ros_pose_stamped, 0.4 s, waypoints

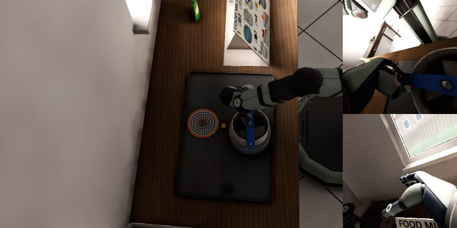R 554 -107 1154, 14 97 -20, 99 -12 8, 81, tips 13 -10 103, 18 89 104, 3 90 105, -11 90 102. L 482 198 917, 1 1 -100, 62 78 1, 11, tips 16 -22 91, 16 -54 92, 5 -37 52, -8 -36 47. Base. Camera 494 952 2463, 16 -40 -90, -99 -11 -13
right_pose: {position: {x: 0.5539, y: -0.1070, z: 1.1541}, orientation: {x: -0.562, y: -0.533, z: -0.494, w: 0.394}}
right_gripper: {position: 0.0806}
right_thumb: {thumb_x: 0.0125, thumb_y: -0.0103, thumb_z: 0.1033}
right_index: {index_x: 0.0178, index_y: 0.0890, index_z: 0.1043}
right_middle: {middle_x: 0.0033, middle_y: 0.0896, middle_z: 0.1053}
right_ring: {ring_x: -0.0106, ring_y: 0.0899, ring_z: 0.1022}
left_pose: {position: {x: 0.4824, y: 0.1976, z: 0.9166}, orientation: {x: 0.329, y: 0.944, z: 0.004, w: 0.004}}
left_gripper: {position: 0.0109}
left_thumb: {thumb_x: 0.0156, thumb_y: -0.0222, thumb_z: 0.0910}
left_index: {index_x: 0.0164, index_y: -0.0540, index_z: 0.0922}
left_middle: {middle_x: 0.0055, middle_y: -0.0374, middle_z: 0.0525}
left_ring: {ring_x: -0.0082, ring_y: -0.0356, ring_z: 0.0468}
base: {forward: 0.0000, left: 0.0000, turn_left: 0.000}

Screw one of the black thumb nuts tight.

right_pose: {position: {x: 0.5537, y: -0.1076, z: 1.1542}, orientation: {x: -0.562, y: -0.533, z: -0.495, w: 0.395}}
left_pose: {position: {x: 0.4801, y: 0.1974, z: 0.9159}, orientation: {x: 0.723, y: 0.691, z: 0.004, w: -0.001}}
left_gripper: {position: 0.0000}
left_thumb: {thumb_x: 0.0160, thumb_y: -0.0344, thumb_z: 0.0850}
left_index: {index_x: 0.0175, index_y: -0.0401, index_z: 0.0846}
left_middle: {middle_x: 0.0055, middle_y: -0.0375, middle_z: 0.0533}
left_ring: {ring_x: -0.0082, ring_y: -0.0352, ring_z: 0.0472}
base: {forward: 0.0000, left: 0.0002, turn_left: 0.000}
